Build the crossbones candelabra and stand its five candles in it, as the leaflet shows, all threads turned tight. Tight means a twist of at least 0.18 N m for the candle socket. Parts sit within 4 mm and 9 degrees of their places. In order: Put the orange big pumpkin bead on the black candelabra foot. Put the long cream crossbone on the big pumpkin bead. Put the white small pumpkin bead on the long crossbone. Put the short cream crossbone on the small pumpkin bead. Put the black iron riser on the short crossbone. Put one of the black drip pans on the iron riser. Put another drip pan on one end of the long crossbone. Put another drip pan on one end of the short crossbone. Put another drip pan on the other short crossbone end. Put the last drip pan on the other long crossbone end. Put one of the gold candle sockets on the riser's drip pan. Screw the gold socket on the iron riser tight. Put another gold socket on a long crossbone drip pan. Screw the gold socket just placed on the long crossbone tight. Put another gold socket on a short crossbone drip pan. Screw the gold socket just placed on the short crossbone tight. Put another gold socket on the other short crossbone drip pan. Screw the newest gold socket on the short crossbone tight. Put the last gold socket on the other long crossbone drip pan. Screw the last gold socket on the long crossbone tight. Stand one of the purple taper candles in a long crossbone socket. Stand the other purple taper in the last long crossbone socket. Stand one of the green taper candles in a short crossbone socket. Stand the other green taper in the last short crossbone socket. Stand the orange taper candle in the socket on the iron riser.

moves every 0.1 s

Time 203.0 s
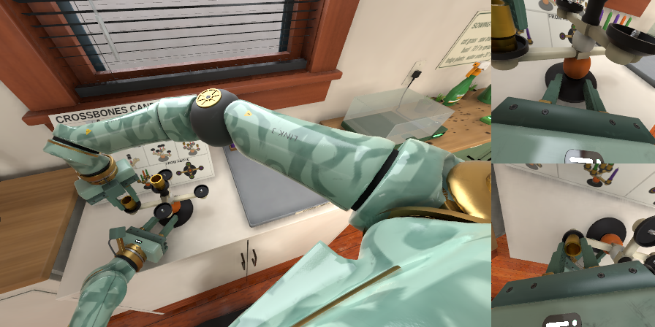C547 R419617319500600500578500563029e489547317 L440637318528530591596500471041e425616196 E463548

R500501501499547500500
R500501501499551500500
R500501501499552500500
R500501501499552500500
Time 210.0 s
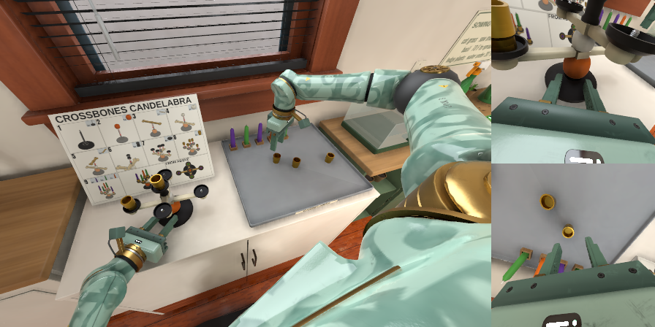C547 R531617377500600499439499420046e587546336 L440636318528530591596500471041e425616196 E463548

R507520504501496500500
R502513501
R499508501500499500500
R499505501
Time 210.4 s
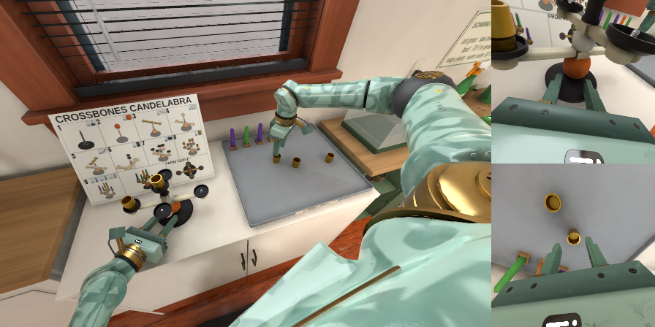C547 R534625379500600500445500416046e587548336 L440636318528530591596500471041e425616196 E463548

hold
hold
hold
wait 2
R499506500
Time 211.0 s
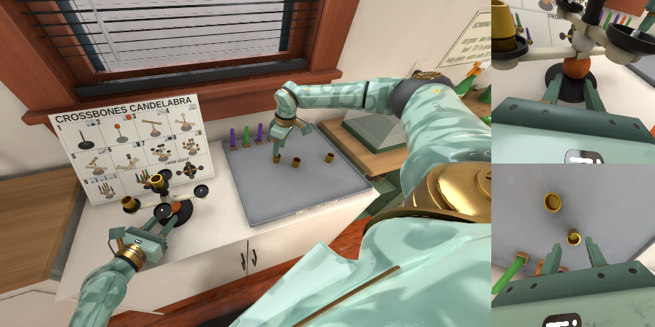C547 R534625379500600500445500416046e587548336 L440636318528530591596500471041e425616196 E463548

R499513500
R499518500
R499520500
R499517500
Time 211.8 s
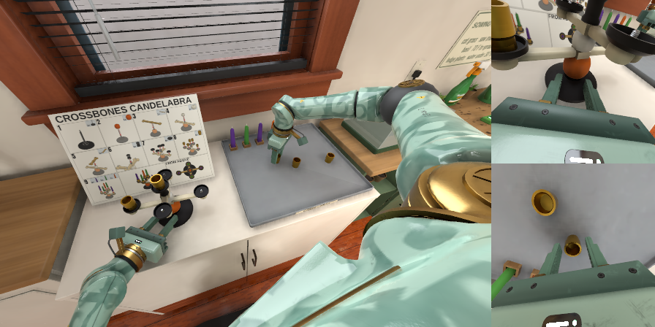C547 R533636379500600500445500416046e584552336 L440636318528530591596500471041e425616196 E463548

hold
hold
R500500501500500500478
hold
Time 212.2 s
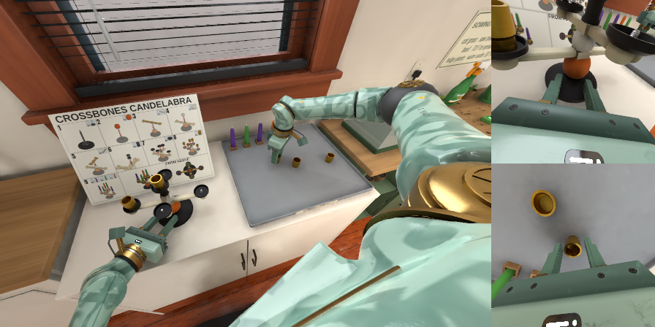C547 R533636379500600500445500416029e584553336 L440636318528530591596500471041e425616196 E463548

hold
hold
R499496500500500500494
R499488500
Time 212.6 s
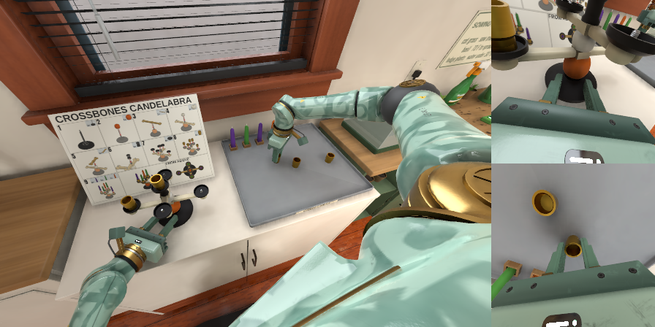C547 R533635379500600500445500416029e584552336 L440636318528530591596500471041e425616196 E463548

R497482500500498500500
R493482498500494500500e500490501
R486485495500489499500
R478489493500483500500
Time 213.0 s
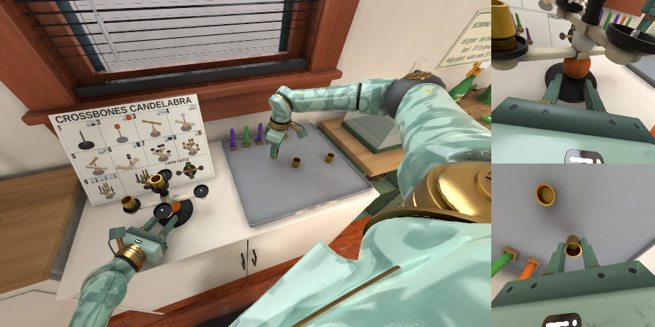C547 R529627377500600500456500410029e584549337 L440637318528530591596500471041e425616196 E463548

R471491490500476500500
R464490487500470500500
R459488485500466500500
R456487484500464500500
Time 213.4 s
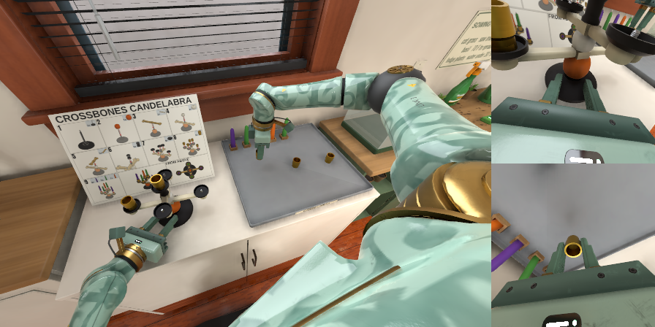C547 R515623372500600500495500400029e576547340 L440636318528530591596500471041e425616196 E463548

R455486484500463500500
R455486484500462500500
R455487484500462500500
R455487484500463500500
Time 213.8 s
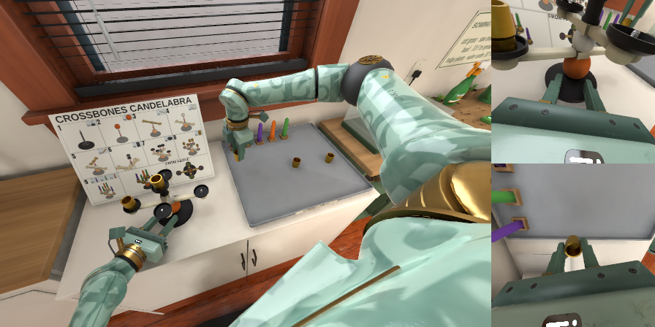C547 R493616364500600500556500417029e562544344 L440636318528530591596500471041e425616196 E463548

R455486484500463500500
R456487484500462500500
R456487484500462500500
R455487484500462501500
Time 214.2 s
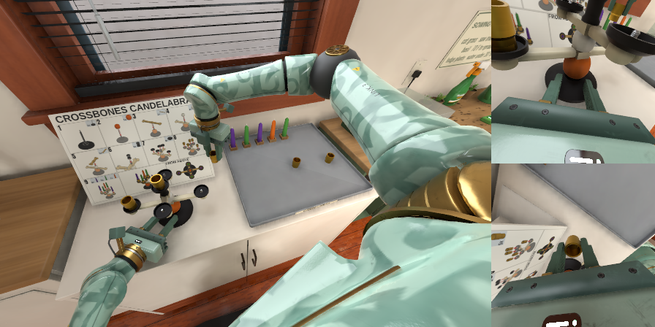C547 R473610357500600500592500462029e544540345 L440636318528530591596500471041e425616196 E463548

R455486484500462501500
R456487484500463500500
R456487484500463500500
R456487484500463501500
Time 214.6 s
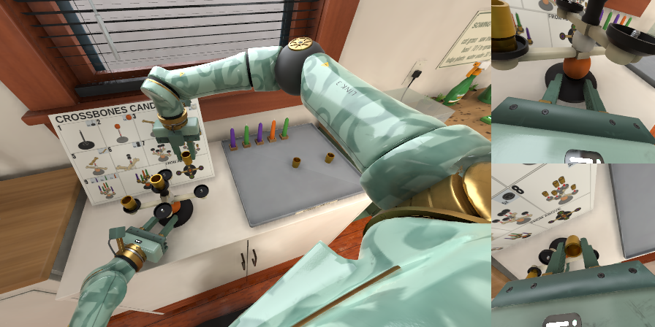C547 R453604350500600499598500518029e526536341 L440636318528530591596500471041e425616196 E463548

R459488486501465501500
R464489488501469500500
R471492490500475500500
R478495492500481501500
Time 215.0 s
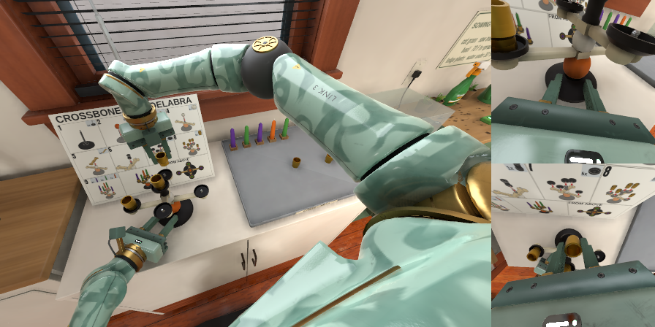C547 R439600345500600500582500558029e510534334 L440637318528530591596500471041e425616196 E463548

R486500496500488501500
R493505499500494500500
R497508500
R499507500500499500500
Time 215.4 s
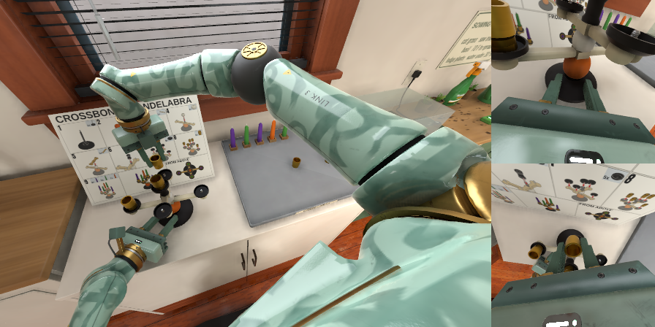C547 R436602344500600500576500564029e506535331 L440636318528530591596500471041e425616196 E463548

R499504501
R500502501
hold
hold
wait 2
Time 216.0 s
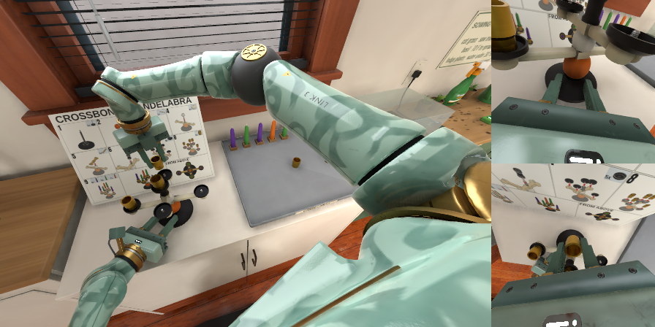C547 R436603344500600500576500565029e506536331 L440636318528530591596500471041e425616196 E463548

hold
hold
R502501497
R505502494
R508503492
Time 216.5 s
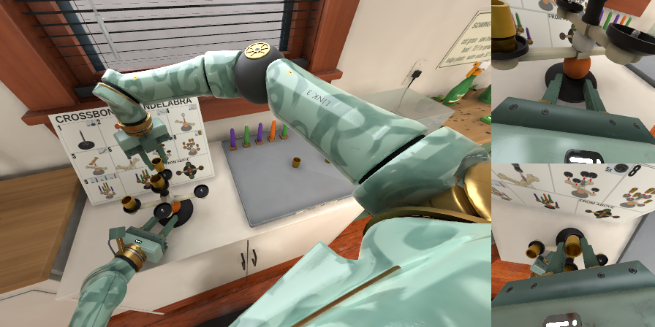C547 R437603342500600500576500565029e507536332 L440636318528530591596500471041e425616196 E463548

R508505492
R505506495
R501507499
R500506500500503500500
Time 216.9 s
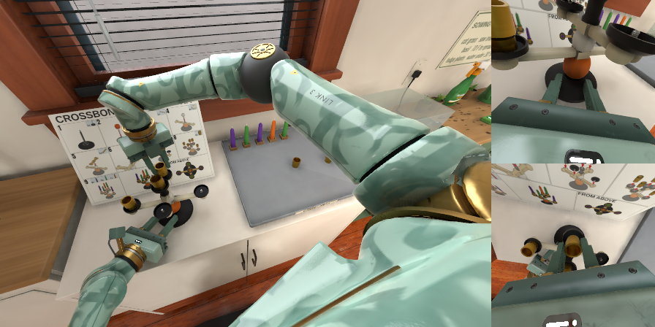C547 R439606340500600500577500564029e509536334 L440636318528530591596500471041e425616196 E463548

R500503501500507500500
R500502501500511500500
R500502501500514500500
R500503501500515500500
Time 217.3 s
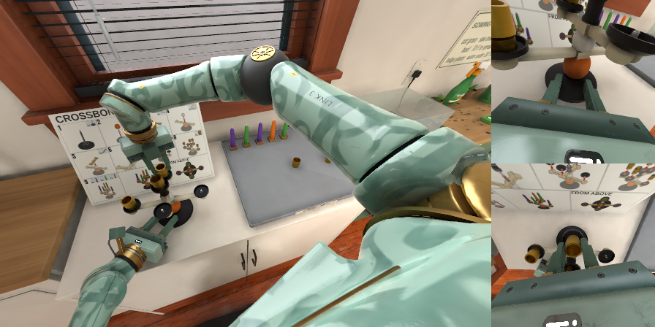C547 R439607340500600500587500550029e510537334 L440636318528530591596500471041e425616196 E463548

R500503501500516500500
R499502501500515500500
R500502500500511500500
R500502500500507500500
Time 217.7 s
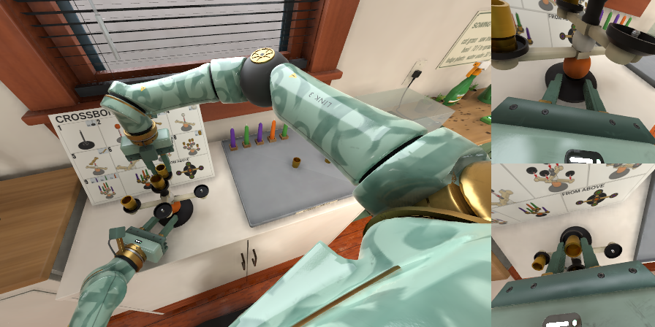C547 R439607340500600501594500533030e510538334 L440637318528530591596500471041e425616196 E463548

R500502500499505500500
hold
hold
R500502501500500500490
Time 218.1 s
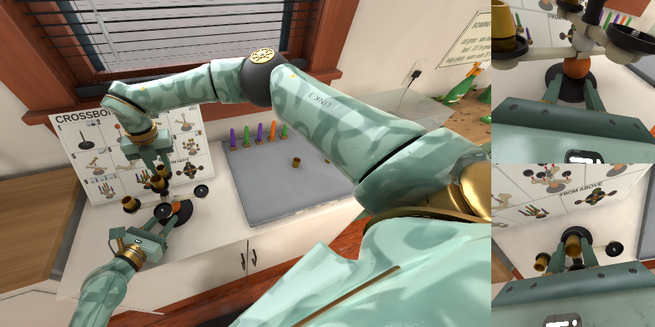C547 R439608340500600500596500528029e509538334 L440637318528530591596500471041e425616196 E463548

hold
R500501501500503500500
R500501501499523500500
R501501501499544500500
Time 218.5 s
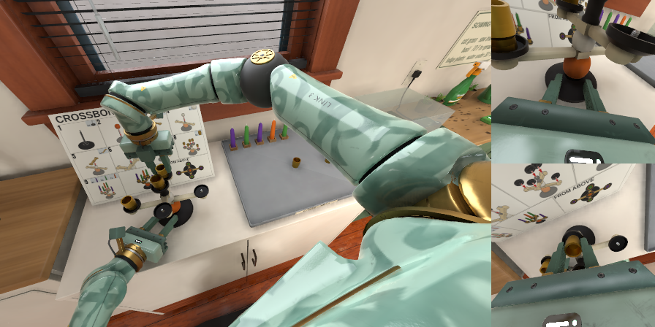C547 R439607340500600500599500514029e509539334 L440636318528530591596500471041e425616196 E463548

R501501501499552500500
R500501500499554500500
R500501500499555500500
R500501500499555500500
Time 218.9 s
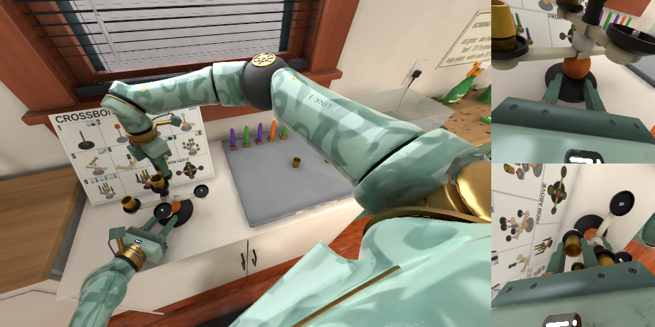C547 R439608340500600500571500430029e510540334 L440636318528530591596500471041e425616196 E463548

R500501500499555500500
R500501500500554500500
R500501500499554500500
R500501500499555500500
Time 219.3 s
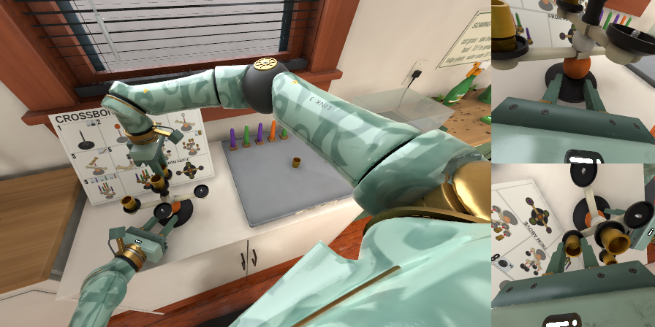C547 R439608340500600500496500400029e511542335 L440636318528530591596500471041e425616196 E463548

R500501500499555500500
R500501501499555500500e502510501
R500501501499555500500
R500500501499554500500
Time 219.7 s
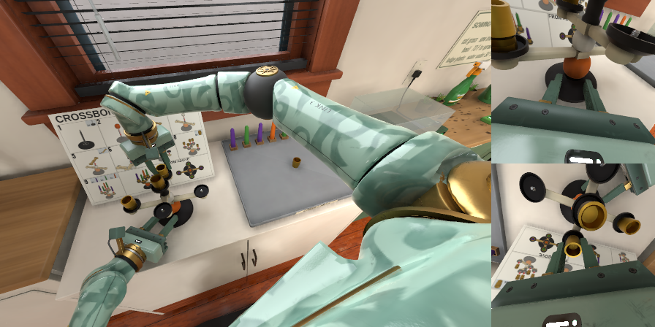C547 R439607340500600501423501436029e511545335 L440636318528530591596500471041e425616196 E463548

R500500501499554500500
R500500501499555500500
R500500501499555500500
R500500501499555501500
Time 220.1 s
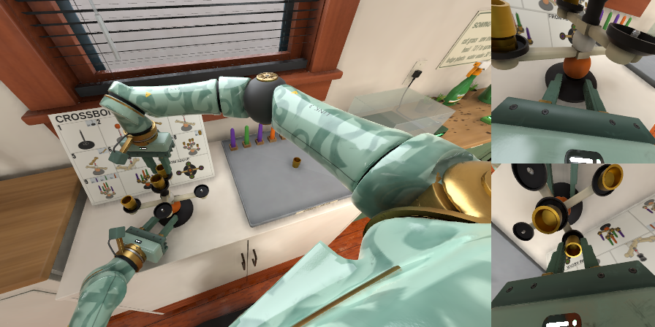C547 R439608339501600500401500513029e511548335 L440636318528530591596500471041e425616196 E463548

R500500501499555501500
R500500501499555500500
R500500501499554500500e500512498
R500500502499554500500
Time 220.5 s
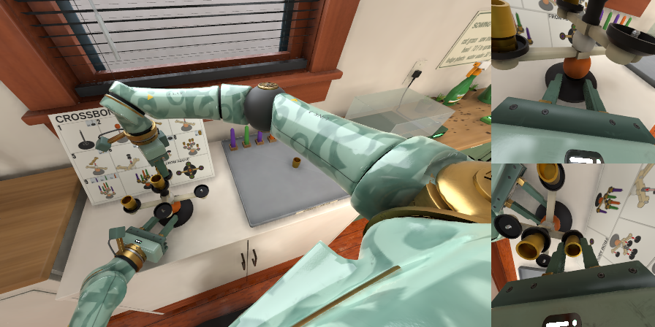C547 R439608340500600500443500582029e511553334 L440637318528530591596500471041e425616196 E463548

R500500502499555500500
R500500502500555500500
R500500502500554500500
R500500502500550500500
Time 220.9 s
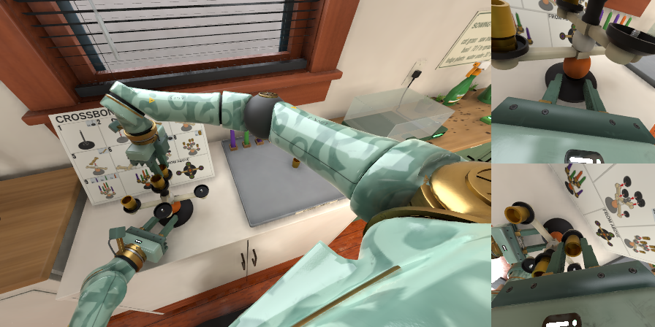C547 R439608340500600500521500598029e511557333 L440637318528530591596500471041e425616196 E463548

R500500502500532500500
hold
hold
hold
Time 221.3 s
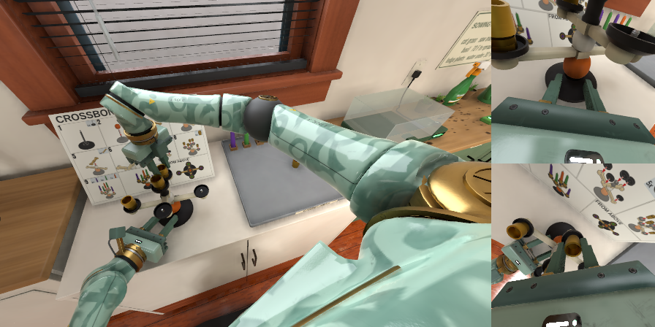C547 R439608340500600500540500592029e511558333 L440637318528530591596500471041e425616196 E463548

R500500502500500500510
R501499502500496500500
R500499500500477500500
R499500499500458500500
